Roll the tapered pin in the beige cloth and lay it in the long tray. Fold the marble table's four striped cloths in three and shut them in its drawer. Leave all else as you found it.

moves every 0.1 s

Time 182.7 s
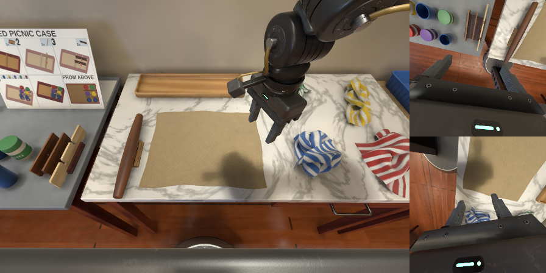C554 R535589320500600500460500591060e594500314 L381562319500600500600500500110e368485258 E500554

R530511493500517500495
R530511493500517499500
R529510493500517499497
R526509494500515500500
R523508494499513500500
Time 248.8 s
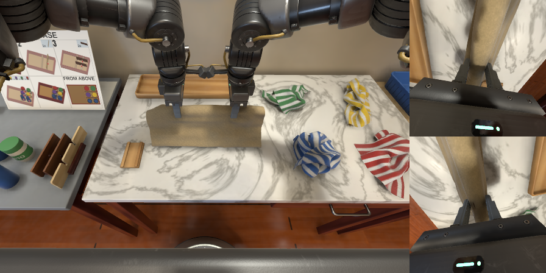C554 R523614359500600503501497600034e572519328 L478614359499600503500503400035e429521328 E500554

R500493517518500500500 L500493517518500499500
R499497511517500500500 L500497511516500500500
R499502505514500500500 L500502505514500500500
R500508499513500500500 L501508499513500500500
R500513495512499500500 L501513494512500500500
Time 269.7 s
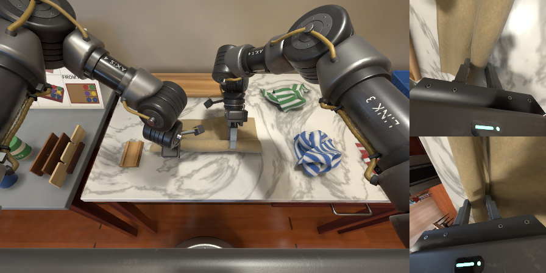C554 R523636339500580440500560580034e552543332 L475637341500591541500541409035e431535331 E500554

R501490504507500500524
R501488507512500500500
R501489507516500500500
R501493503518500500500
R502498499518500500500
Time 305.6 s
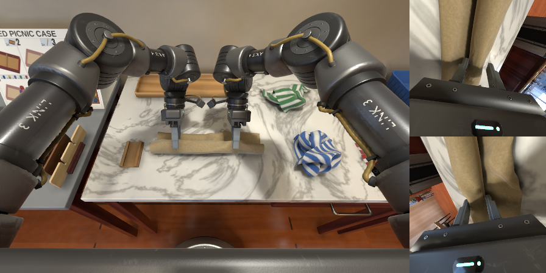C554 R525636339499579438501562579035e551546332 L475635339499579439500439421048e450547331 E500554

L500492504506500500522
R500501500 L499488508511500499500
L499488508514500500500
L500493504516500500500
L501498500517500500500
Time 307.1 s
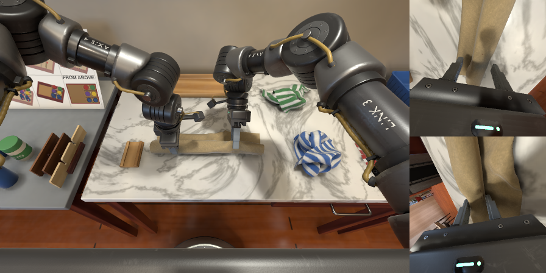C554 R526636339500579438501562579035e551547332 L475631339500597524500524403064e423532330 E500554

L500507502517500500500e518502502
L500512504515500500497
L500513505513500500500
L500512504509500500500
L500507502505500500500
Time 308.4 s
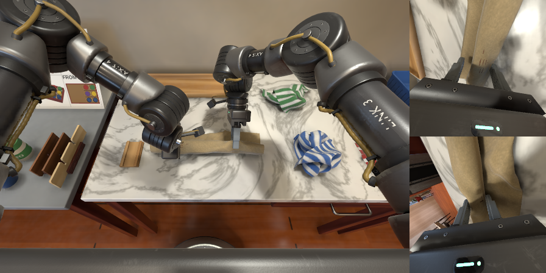C554 R526636339500579438501562579035e551546332 L475636341500589545500545411059e432537332 E500554

L500500500500500500497
hold
L500500500500500500497
hold
L500500500500500500497
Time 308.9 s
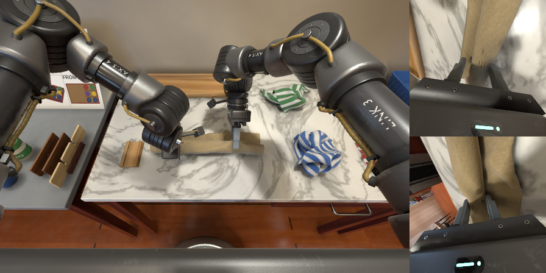C554 R526636339500579438501562579035e551546332 L475636341500589545500545411050e432537332 E500554

hold
L500501500500500500497
hold
L500500501500500500497
hold
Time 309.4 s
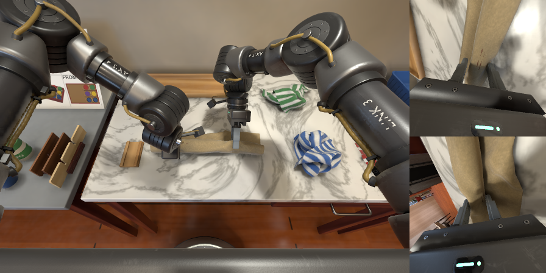C554 R526636339500579438501562579035e551546332 L475636341500589545500545411044e432537332 E500554

L500500500500500500497
hold
L500500500500500500497
hold
L500500500500500500497
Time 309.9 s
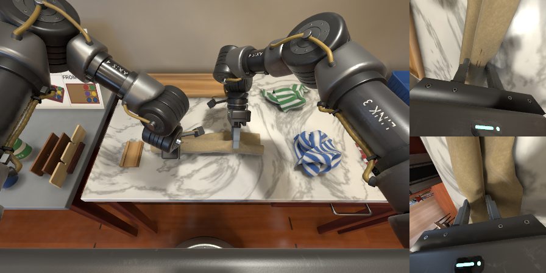C554 R526636339500579438501562579035e551546332 L475636341500589545500545411038e432537332 E500554

hold
L500500500500500500497
hold
L500500501500500500497
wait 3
R500500499
R500499499500500500508
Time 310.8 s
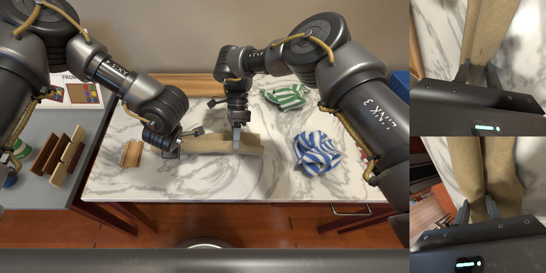C554 R526636339500579438501562579035e552546332 L475636341500589545500545411036e432537332 E500554

R500498499
R500498499501500500520
R501496500502500500500
R501493503504500500510
R500489507509499500500
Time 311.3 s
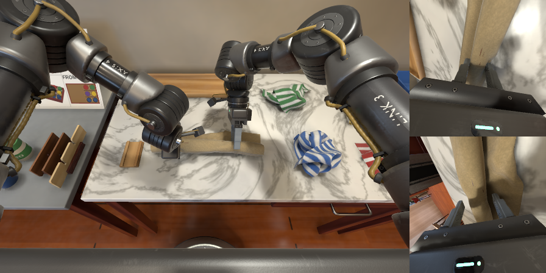C554 R526634339500582442501558582064e555544332 L475636341500589545500545411036e432537332 E500554

R500487509514500500500
R500491505517500500500
R500497501517500500500
R500500498517500500500
R500501498518500500500
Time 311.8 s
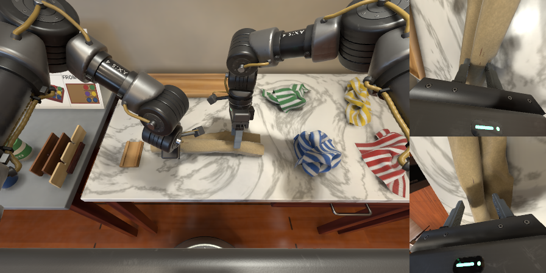C554 R526631341500595469501531595064e571536332 L475636341500589545500545411036e432537332 E500554

R500501497518500500500
R500500497518500500500
R499500498518500500500
R500500498517500500500
R500500497517500500500
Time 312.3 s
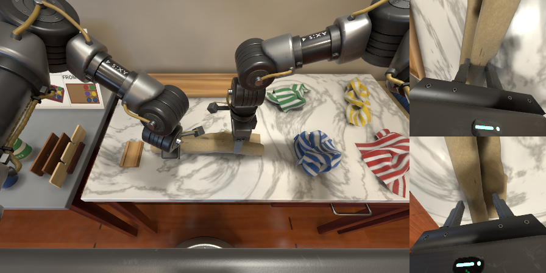C554 R526631340500600502501498600064e578533331 L475636341500589545500545411036e432537332 E500554

R500499497518500499500
R500499498518500499500
R500500498517500500500
R500505500517500500500
R500511503516500500497
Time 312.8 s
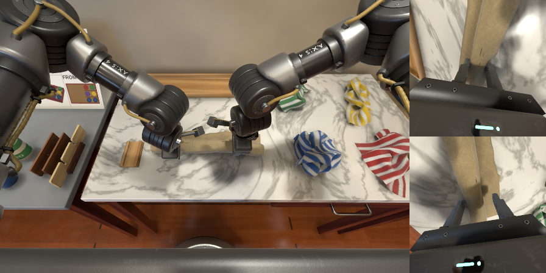C554 R526632339501594534501466594064e574532331 L475636341500589545500545411036e432537332 E500554

R500513505514500500500
R499513505511500500500
R500508503
R500503501502499500500
hold
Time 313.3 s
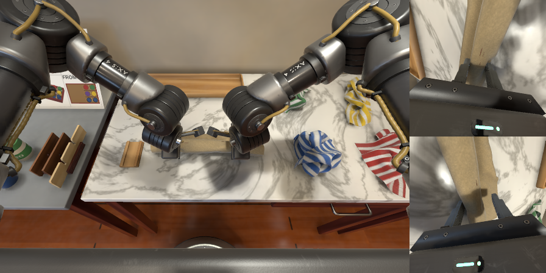C554 R525636341500589546500454589061e568538332 L475636341500589545500545411036e432537332 E500554

hold
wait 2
R500500499500501500497
hold
R500500500
R500500500500499499497
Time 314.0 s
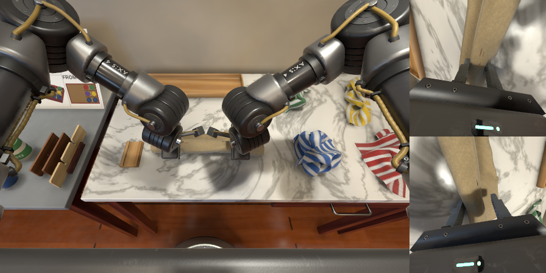C554 R525636341500589546501454589058e568538332 L475636341500589545500545411036e432537332 E500554

R500500500500499500497
R500500500500500500500
R500500500500501500497
hold
R500500500500500500497
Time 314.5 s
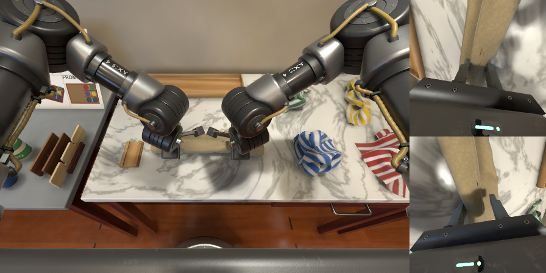C554 R525637341501589546501454589052e568538332 L475636341500589545500545411036e432537332 E500554

hold
R500500500500500500497
hold
R500500500500500500497 L500500500500500500497
hold
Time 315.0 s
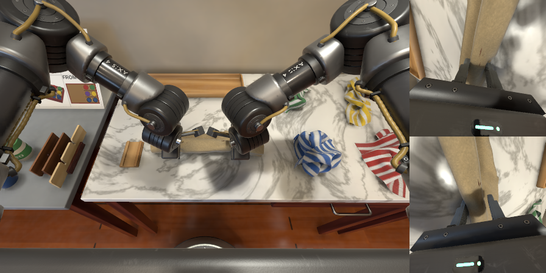C554 R525637341501589545501455589043e568538332 L475636341500589545500545411035e432537332 E500554

R500500500500500500497
hold
R500499500500500500497
hold
R500500500500500500497 L500500499500500500497
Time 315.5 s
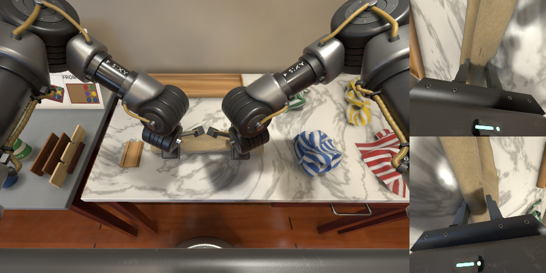C554 R525636341500589545501455589038e568538332 L475636341500589545500545411035e432537332 E500554

hold
R500500500500500500497
L500501500
R500500500500500500497 L500501500500501500497
hold
hold
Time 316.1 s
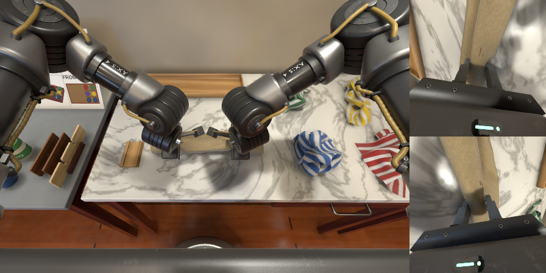C554 R525637341500589545500455589035e568538332 L475636341501589545500545411035e432537332 E500554

hold
R501500500496500500500 L500501500496500501500
R501500500492500500500 L500501500492500501500
R501499500488500500500 L500501500488500501500
R500498499485500500500 L499500499484500500500
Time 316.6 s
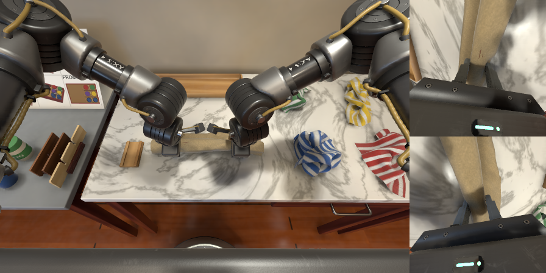C554 R526636341501593536500464593035e572537332 L475636341500593537499537407035e428536331 E500554

R500498499483500500500 L499500499482500500500
R500498499483500500500 L499500499483500500500
R500499499483500501497 L499500499483500501500
R501499499483500501500 L500500499483500501500
R501499499483500500500 L500501499482500500500
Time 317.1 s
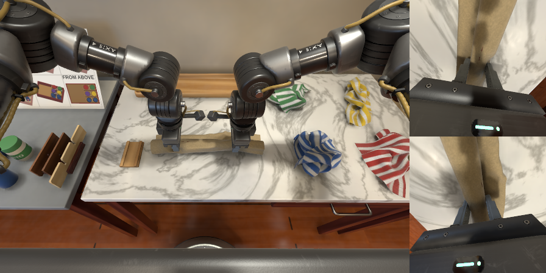C554 R526636340500600506500494600035e579537331 L475636340499600506499506400035e423537331 E500554

R500499499483500500500 L499501499483500500500e503503501
R499500499483500500497 L499501499483500500500
R500499500483500500500 L499500499483500501500
R501500499483500500500 L500500499483500501500
R501500499483500500500 L500501499483499500500
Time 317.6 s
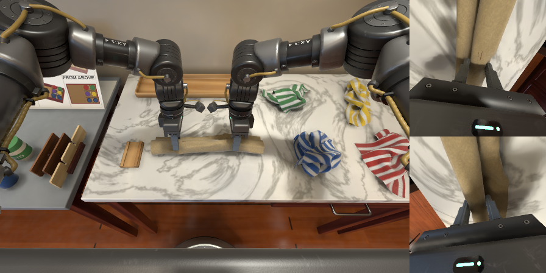C554 R526636340500597474500526597034e575540332 L475636340499597474499474403035e428540332 E500554

R500500499483500500497 L499501498483500500500
R500499499483500500500 L498501499483500501500
R500500499483500500500 L498502499483500501500
R501501499484500499500 L499502499484500501500
R501501499487500499500e464507498 L499502498487500501500e537509496
